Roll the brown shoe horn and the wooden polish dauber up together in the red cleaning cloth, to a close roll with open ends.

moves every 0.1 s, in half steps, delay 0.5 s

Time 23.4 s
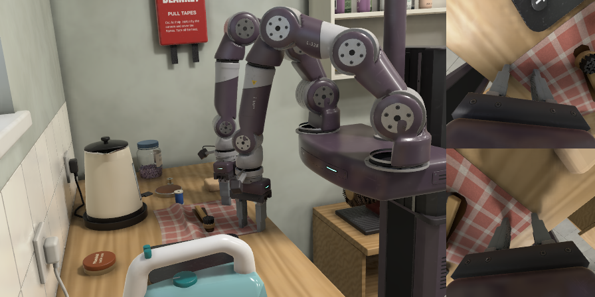C514 R496618556500600500541500591042e513494558 L511619506500600500417500556043e534496497

hold
L502502500500500500500
hold
hold
hold
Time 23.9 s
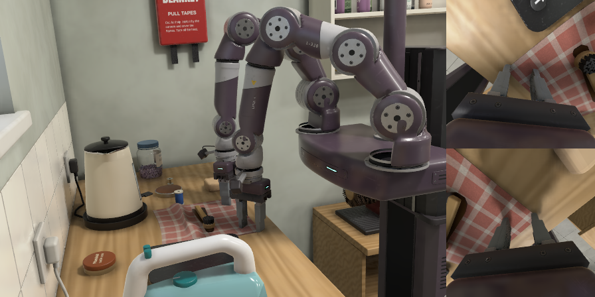C514 R496618556500600500541500591042e513494558 L511619506500600500417500556040e533496497

R501500496500500500490 L499502502500500500490
R498502490500500500490 L495502503500500500490
R497502488500500500490 L493502506500500500490
R497502488500500500490 L491502506500500502490
R497502488500500500490 L491502506500500502490
R495502489500500500490 L493502506500500500490
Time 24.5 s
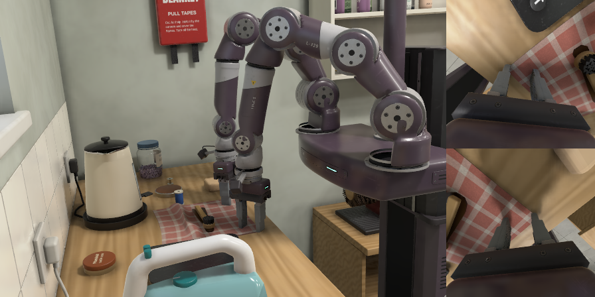C514 R496618556500600500541500591040e513494558 L511619506500600500417500556039e533496498

R498502490500500500494 L493502504500500500492
R498502490500500500494 L493502504500500500494
L497502503
R501502496500500500495
hold
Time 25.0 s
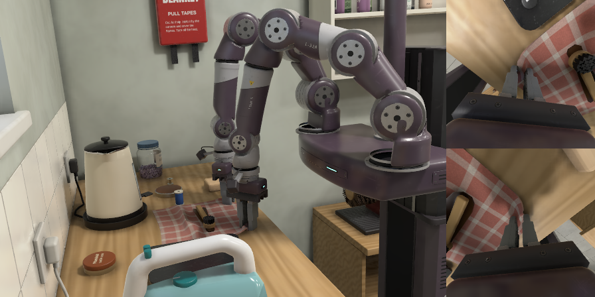C514 R495618553500600500541500591012e513494556 L509619508500600500417500556012e533497498

hold
R504496501 L504496501
R508490500 L507488502
R509484502 L509484502
R509482502 L511484501
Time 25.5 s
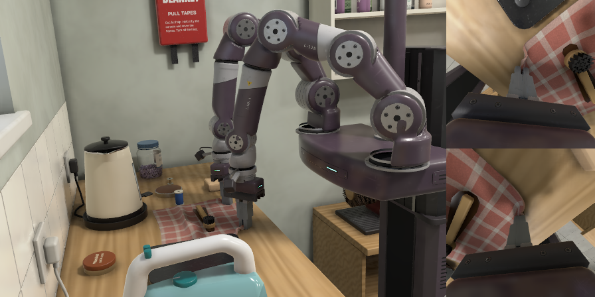C514 R494618551500600500541500591000e513494555 L507619509500600500417501556003e532497499

L506490500
hold
hold
hold
R504498499
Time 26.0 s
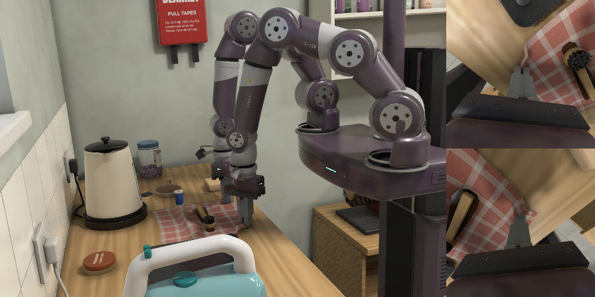C514 R495616552500600500541500591000e515492556 L508617509500600500417500556003e534495499

R504496499500500500525
R503494503
R502492508500500500540
R500496510
R500502510
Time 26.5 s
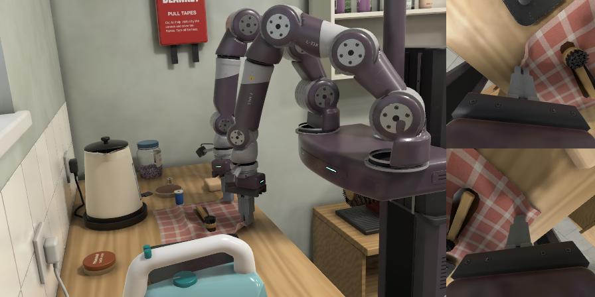C514 R495615552500600500541500591000e515491556 L508616509500600500417500556003e534495499

R501510506
R502516501
R502514500
R504510499
hold
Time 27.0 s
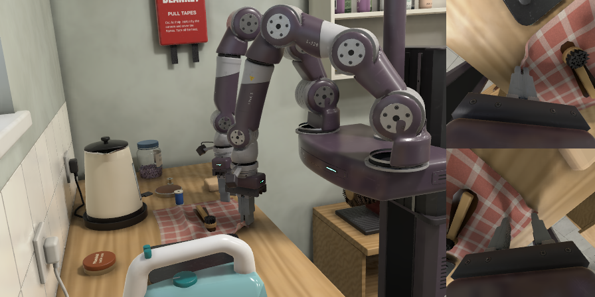C514 R495615554501600500541500591042e515491557 L509616509500600500417500556003e534495499

R502500500
hold
hold
R501500496500500502490
R499502494500500502490
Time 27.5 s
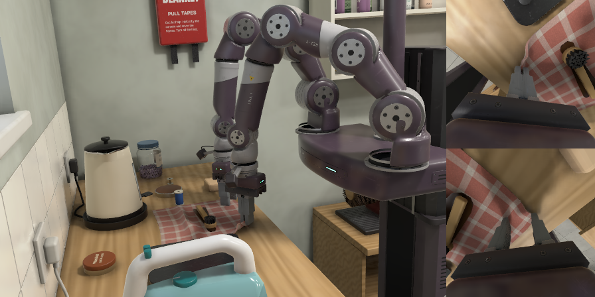C514 R495618554501600500541500591042e513494557 L509616509500600500417500556003e534495499

R498502492500500500494
R498500490500500500490
R498500492500500500492
R500502492500500500490
R500502492
R500500492500500500495
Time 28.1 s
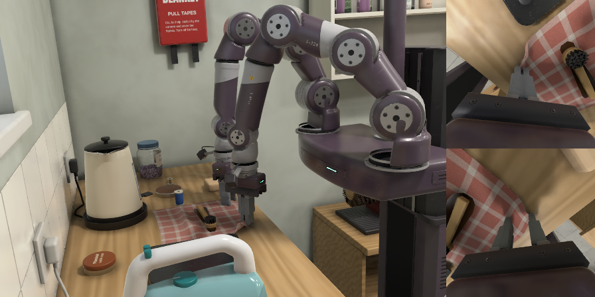C514 R495618554500600500541500591027e513494557 L509616509500600500417500556003e534495499

R500500492
R500502492498500500495
R500502492
R500500494500500500500
hold
